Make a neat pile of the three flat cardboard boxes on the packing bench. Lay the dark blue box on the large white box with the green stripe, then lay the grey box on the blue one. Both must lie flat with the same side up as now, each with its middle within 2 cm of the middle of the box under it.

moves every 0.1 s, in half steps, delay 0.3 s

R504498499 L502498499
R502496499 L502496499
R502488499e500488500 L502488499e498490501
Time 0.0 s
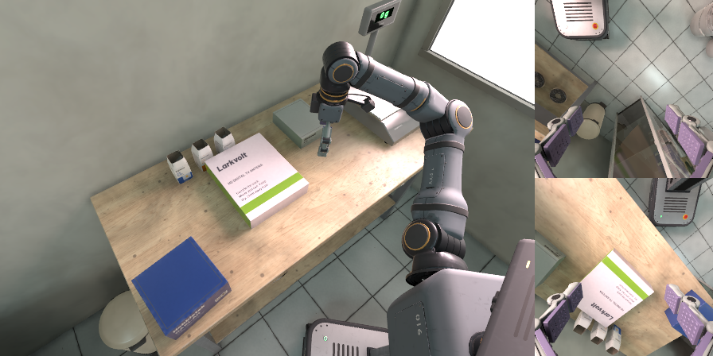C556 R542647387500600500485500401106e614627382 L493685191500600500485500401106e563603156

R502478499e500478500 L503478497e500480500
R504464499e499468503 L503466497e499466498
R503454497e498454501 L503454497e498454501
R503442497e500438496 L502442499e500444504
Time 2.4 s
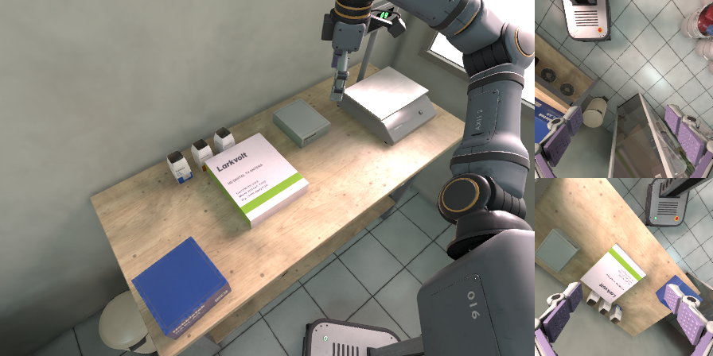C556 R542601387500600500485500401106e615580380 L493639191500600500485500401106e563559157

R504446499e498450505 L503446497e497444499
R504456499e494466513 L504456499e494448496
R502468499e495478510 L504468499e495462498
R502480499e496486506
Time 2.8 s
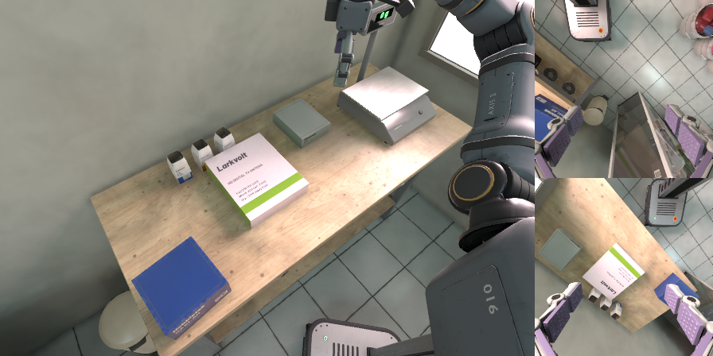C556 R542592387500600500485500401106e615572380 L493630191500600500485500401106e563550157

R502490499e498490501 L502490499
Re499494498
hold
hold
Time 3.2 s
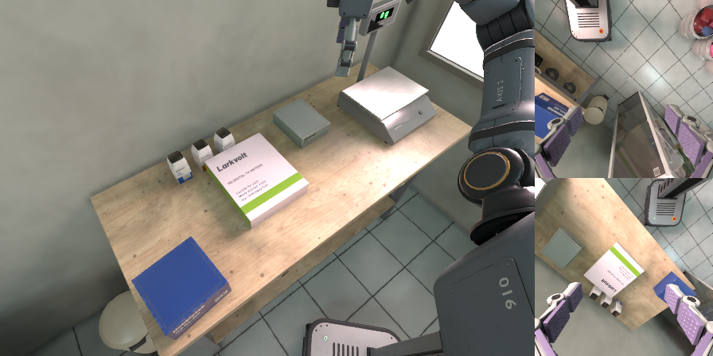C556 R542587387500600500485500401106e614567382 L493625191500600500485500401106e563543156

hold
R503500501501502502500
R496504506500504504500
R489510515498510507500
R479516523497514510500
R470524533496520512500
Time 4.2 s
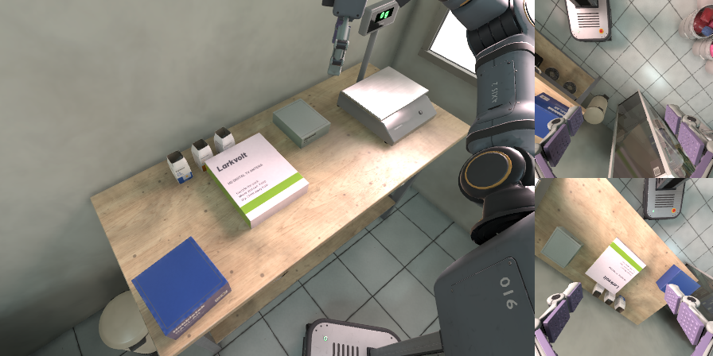C556 R539589390496600499478498402106e612572384 L493625191500600500485500401106e563542156

R427574549486546518500e442592516
R417588546482550515500e433604510
R408602539480554514500e422614502
R399614527476556511500e411616491
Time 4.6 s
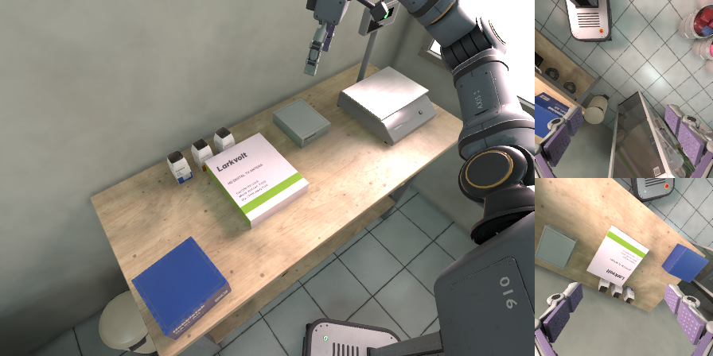C556 R530597398486599494460489409106e606584388 L493625191500600500485500401106e563543156

R390626514474558505500e402622479
R385636494473558502500
R379642473473556497500
R372650450476550494500
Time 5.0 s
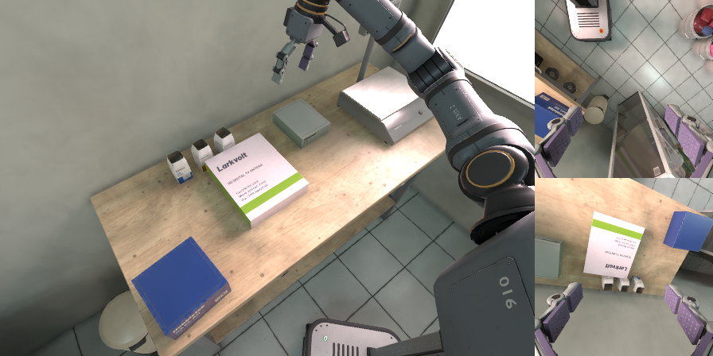C556 R516612406476596488438475426106e594601389 L493625191500600500485500401106e563543156

R368654428480540493500
R364658406
R361658388497502499500
R364658372508478505500
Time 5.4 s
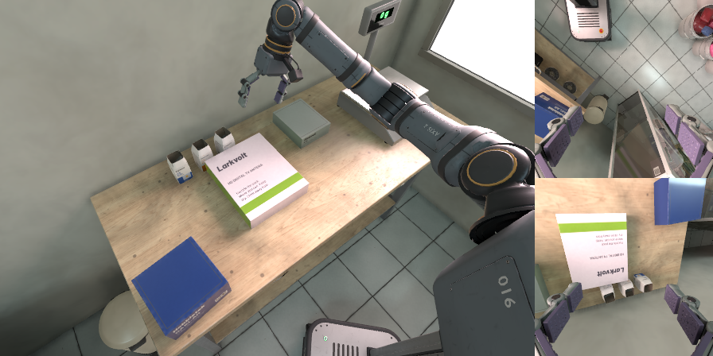C556 R497635404472594481419466453106e577619382 L493625191500600500485500401106e563543156

R369654357519454512500
R377648344529436515500
R388638333535422519500
R400622326537416518500
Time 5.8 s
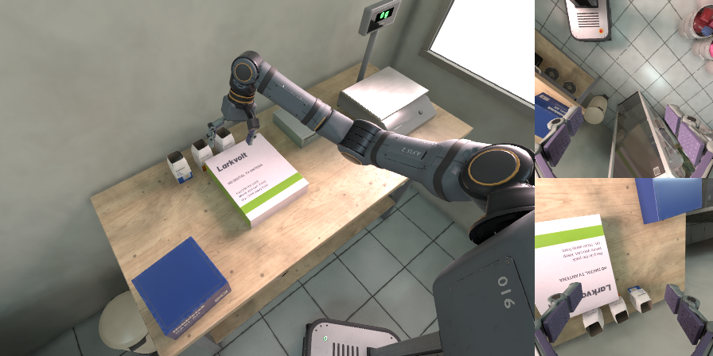C556 R475661388473594478415466460106e559633367 L493625191500600500485500401106e563543156

R415606320539412519500
R428588322539414517500
R441572326537416518500
R453556336534422517500
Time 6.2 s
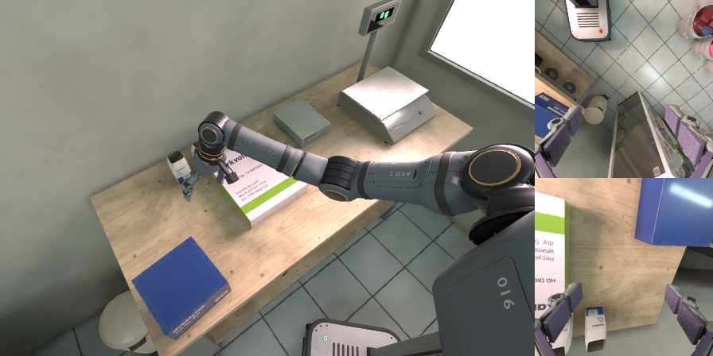C556 R456684363474595482440469426106e547641346 L493625191500600500485500401106e563543156

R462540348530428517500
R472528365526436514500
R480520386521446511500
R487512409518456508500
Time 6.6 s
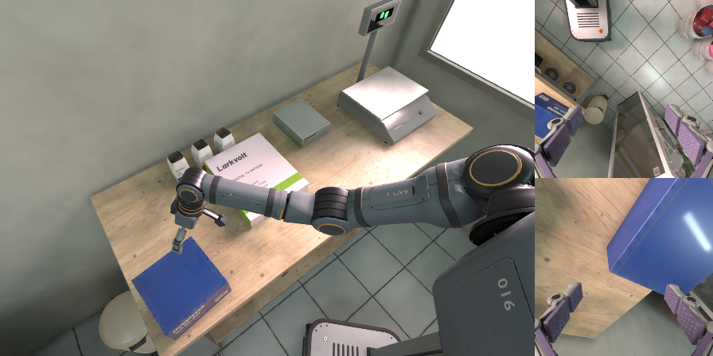C556 R445697336472595489482483403106e541643327 L493625190500600500485500401106e563543156

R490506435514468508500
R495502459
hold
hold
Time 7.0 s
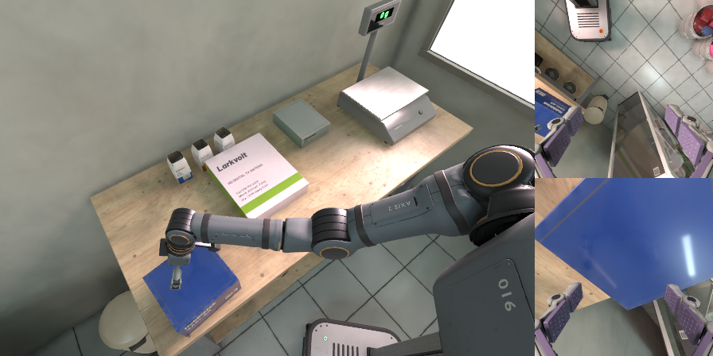C556 R440702316469595492515496401106e539642315 L493625190500600500485500401106e563543156

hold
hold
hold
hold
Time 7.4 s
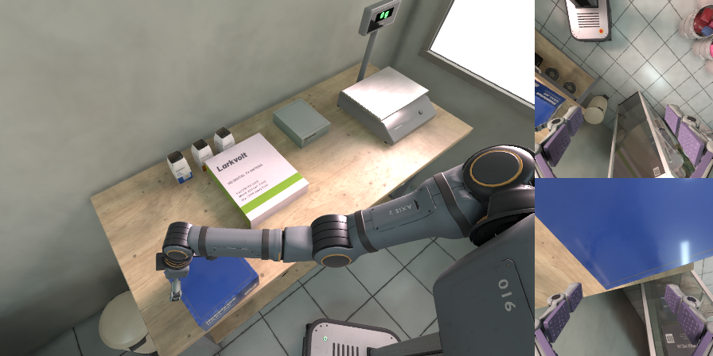C556 R439702310468594493523500403106e539642312 L493625190500600500485500401106e563543156

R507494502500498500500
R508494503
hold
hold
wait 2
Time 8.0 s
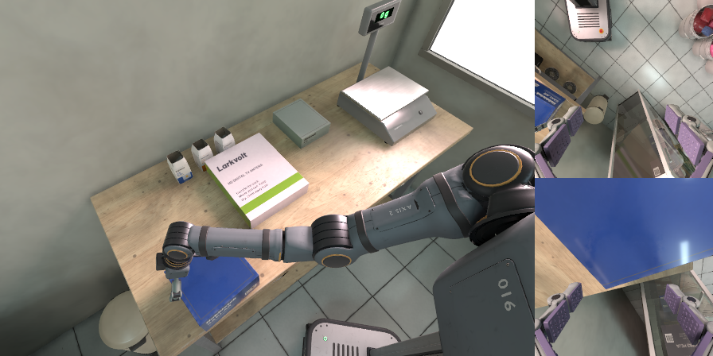C556 R440702310468594492524500403106e540642312 L493625190500600500485500401106e563543156

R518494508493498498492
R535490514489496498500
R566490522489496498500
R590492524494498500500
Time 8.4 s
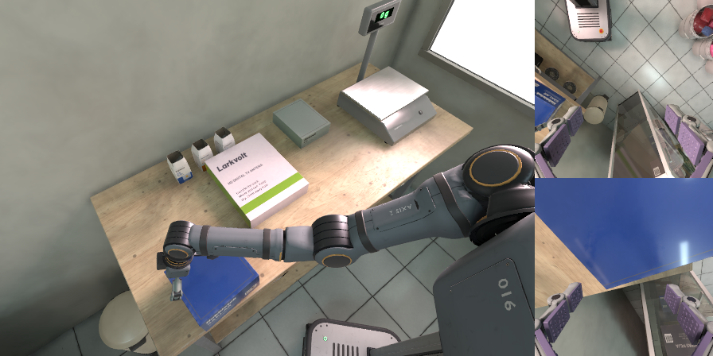C556 R440702310468594492524500403106e540643312 L493625190500600500485500401106e563543156

R605500518503502501500
R605508512507504502500
R579520504509504501500
R550528502
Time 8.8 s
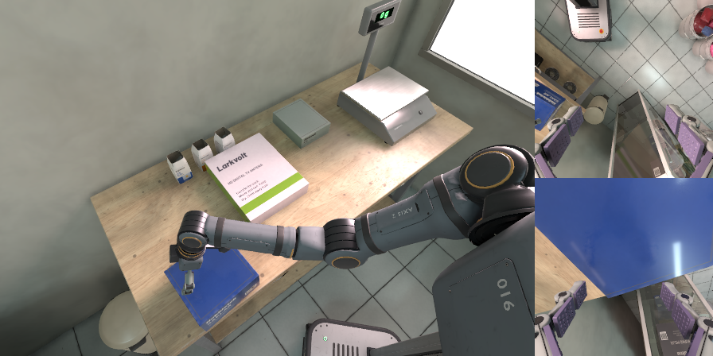C556 R449701313469594487526495403098e547650313 L493625190500600500485500401106e563543156

R522524500
hold
hold
hold
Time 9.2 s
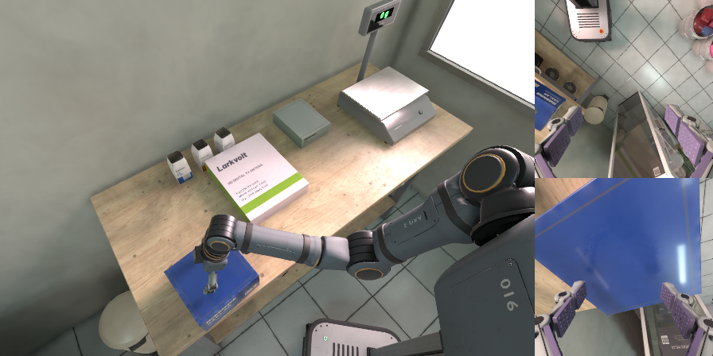C556 R462704314467594492524500403098e560659310 L494625190500600500485500401106e563543156

hold
R504498500
R504506500
R503518501
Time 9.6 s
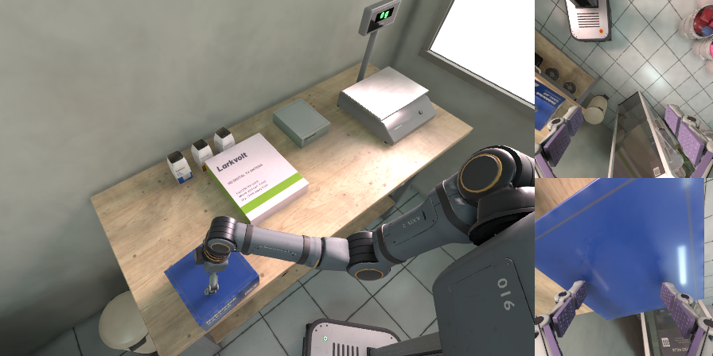C556 R462705314468594492524500403098e561660310 L493625190500600500485500401106e563543156

R503526501
R503526503502500499500
R505526502
R505526502
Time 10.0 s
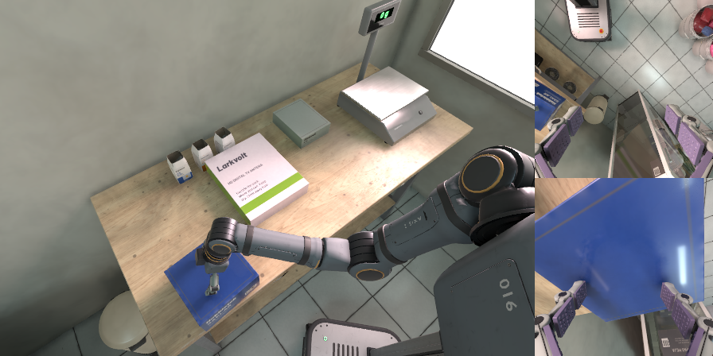C556 R462706314468594492524500403098e561660310 L493625190500600500485500401106e563543156

R505528502
R506528504499500498493
R517528506
R538528511500500496500
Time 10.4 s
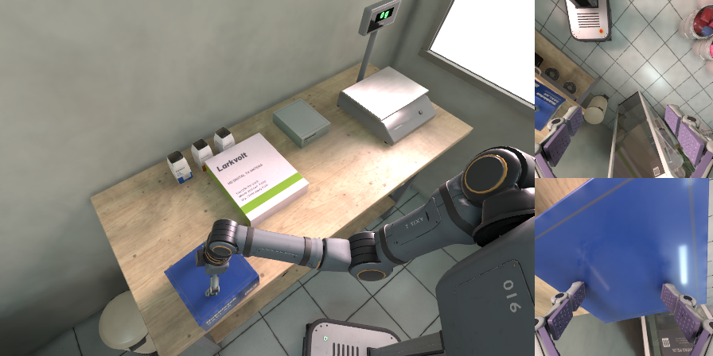C556 R462707314467594492523500403102e561659310 L494625190500600500485500401106e563542156

R564532516502502493500
R592534523502502489500
R608534530502502489500
R613532534501500487500
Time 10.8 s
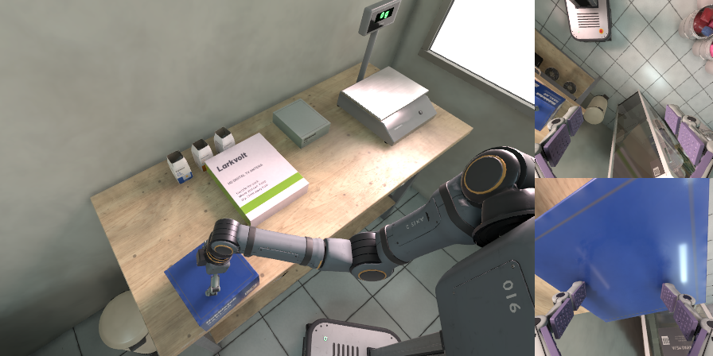C556 R462707314466594492523500403100e562660310 L493625190500600500485500401106e563542157

R613530539503500486500
R609530540503500484500
R605530541503502484500
R602530545503502486500
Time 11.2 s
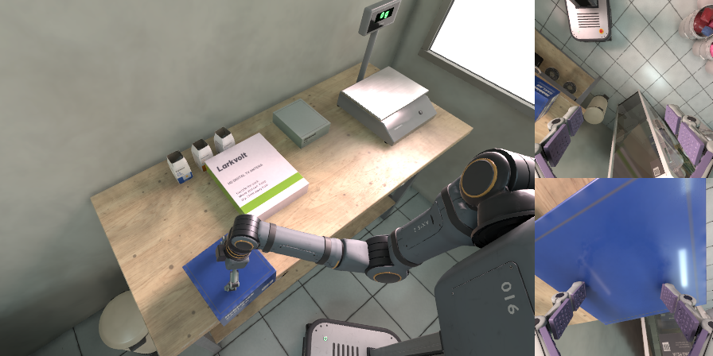C556 R476707318469595493523500403101e572665311 L494625190500600500485500401106e563542156

R604530548503502486500
R605530550503500486500
R604528555503500486500
R604528555505500485500
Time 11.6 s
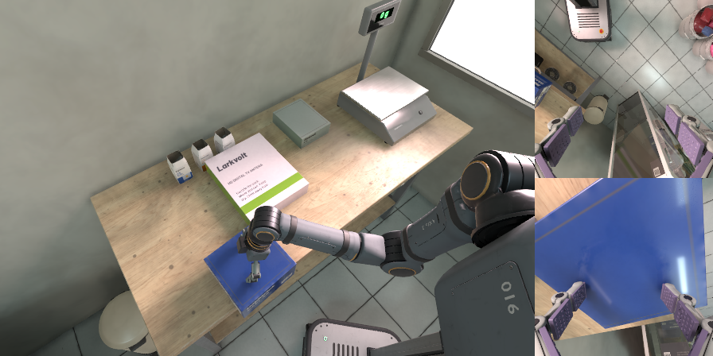C556 R491707323474596494522500402101e583668315 L493625190500600500485500401106e563542157

R601528558506500487500
R601528558506500487500
R601528558506498487500
R601526558506498487504
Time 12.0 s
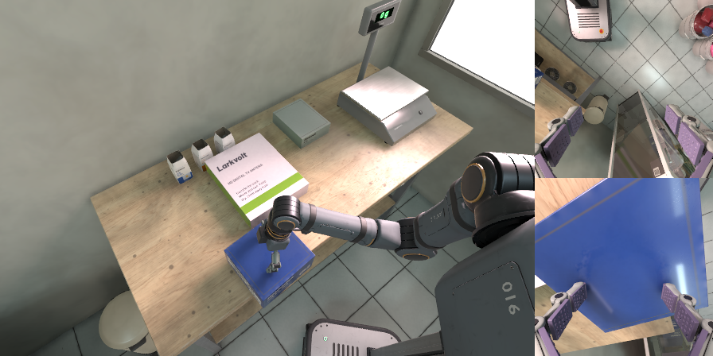C556 R505707331479598494521499402101e594668324 L493625190500600500485500401106e563542157

R603526557506498487500
R603526557506498487500
R597526553507498489500
R583524545
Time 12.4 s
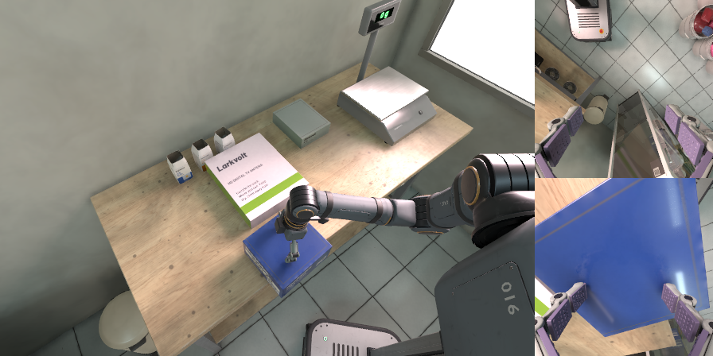C556 R518708338485599495521498402102e606664339 L493625190500600500485501401106e563542157

R565524535506498493490
R543522524
R528522517
hold
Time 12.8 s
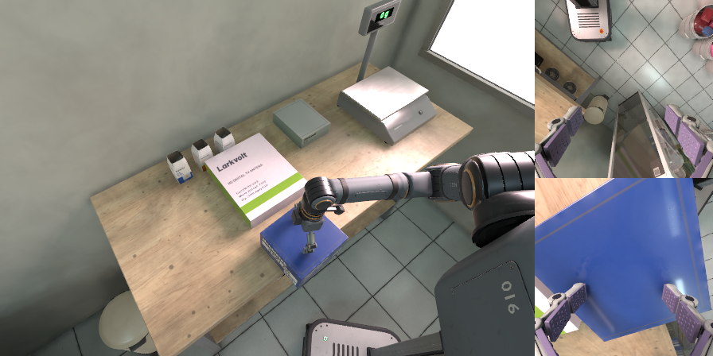C556 R531708344489599496521498402103e617653356 L493625190500600500485500401106e563542156

R518524513504500499494
hold
hold
hold
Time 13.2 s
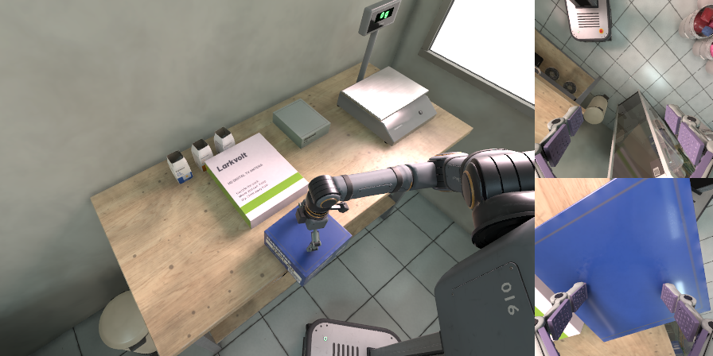C556 R533708345490599497522499402101e619648361 L493625189500600500485500401106e563542157

hold
R510494509
R516484513506498498510
R524466519511494496500
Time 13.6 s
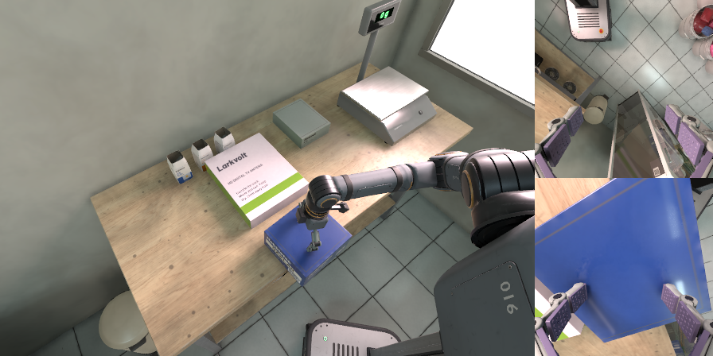C556 R533708345490599496521499402102e620648361 L493625190500600500485500401106e563542157

R529448521519490493500
R543444529534480487500
R556450534547470482500
R566458544556462479500
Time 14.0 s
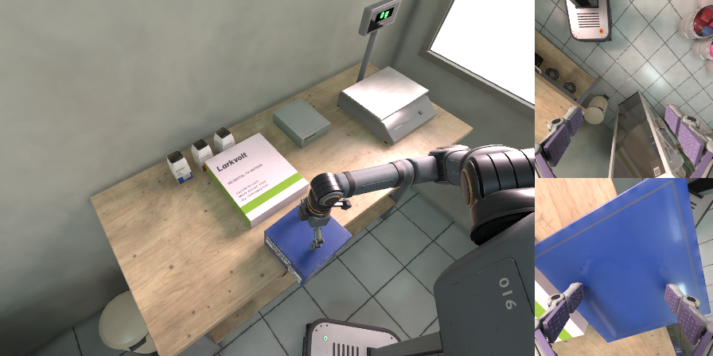C556 R536705348491600500522501403106e620646364 L493625191500600500485500401106e563542156

R571464546561458479500
R577472550562458479500
R579480551566458482500
R583490550570464486500
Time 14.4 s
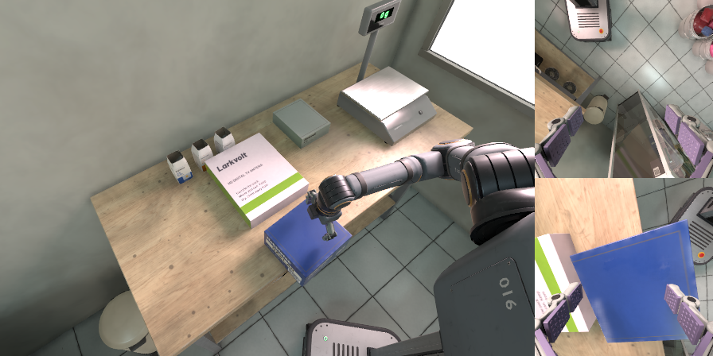C556 R543698353498597523539522410106e622643366 L493625190500600500485500401106e563543156

R582500546573470494500
R577512535575474506500
R571522523575474517500
R565536501572470526500
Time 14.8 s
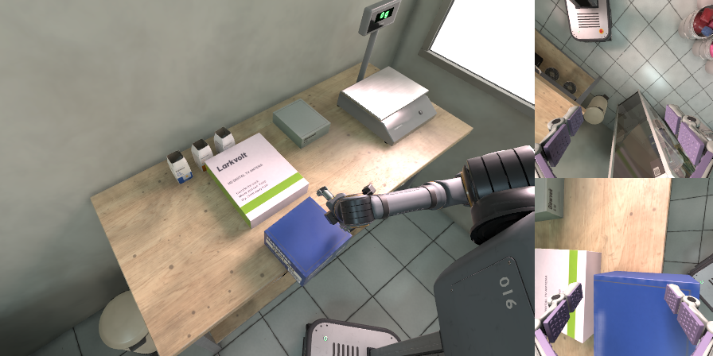C556 R555696360497584554559545433106e634649349 L493625191500600500485500401106e563542156

R559546480566466533500
R549558456553460540500
R539564438542452544500
R529566418527446548500
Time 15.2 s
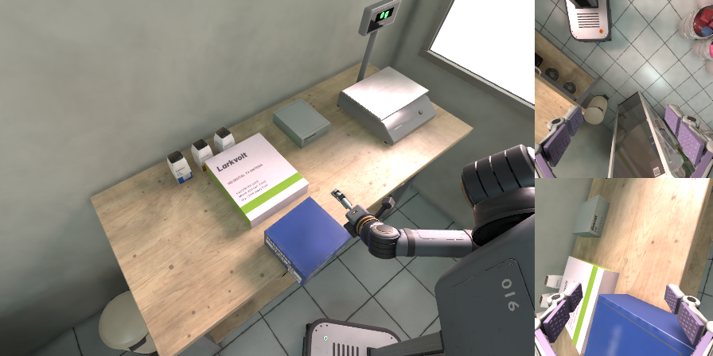C556 R565699364482556581560571464106e652645312 L493625190500600500485500401106e563542157

R521564402515440550500
R506558386500438551500
R488552378492440552500
R462546384488446552500
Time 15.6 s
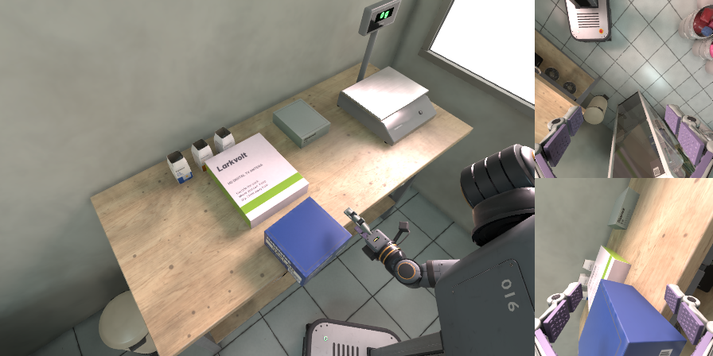C556 R571708355452527583545589497106e656636297 L493625190500600500485500401106e563542157

R444542402485456551500
R438534432486468542500
R446526458488478530500
R467514480492488518500
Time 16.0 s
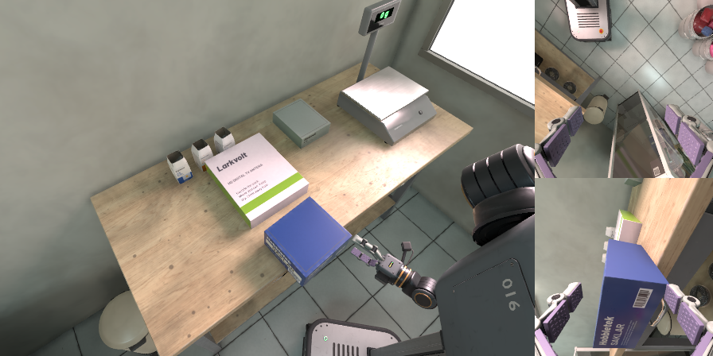C556 R569716337424510564518598505106e654638295 L494625190500600500485500401106e563542157

hold
R497502497
R500500500
hold
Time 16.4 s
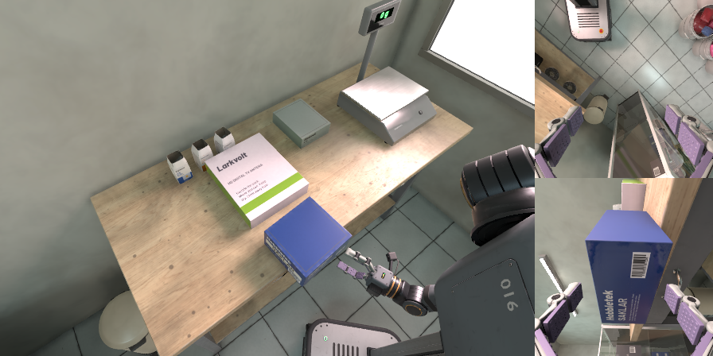C556 R561720330416500554500600500106e646647296 L493625190500600500485500401106e563542157

hold
hold
hold
R499502503
hold
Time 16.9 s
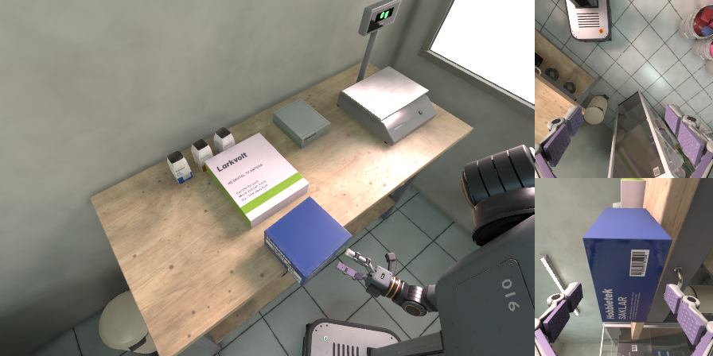C556 R561720329416500554500600500106e645648296 L493625190500600500485500401106e563542157

hold
hold
R492502507
R483504513
R471504520
